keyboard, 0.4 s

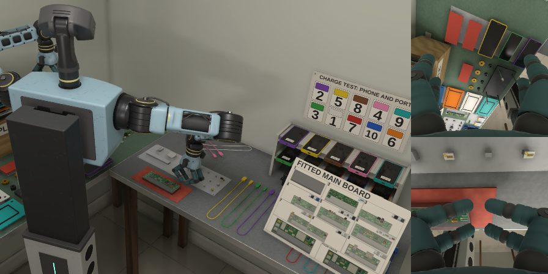R 1 1100 1370, -14 97 -20, 81 0 -58, 12, tips 19 -14 110, 19 14 109, -19 14 109, -19 -14 109. L -595 805 1637, 0 100 0, 97 0 -25, 112, tips 19 66 131, 19 -66 131, -19 -66 131, -19 66 131. Base. Camera 1982, 4 53 84, 100 -7 0

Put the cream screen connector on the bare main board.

R> d84 f6 w27 k1 e1 j1
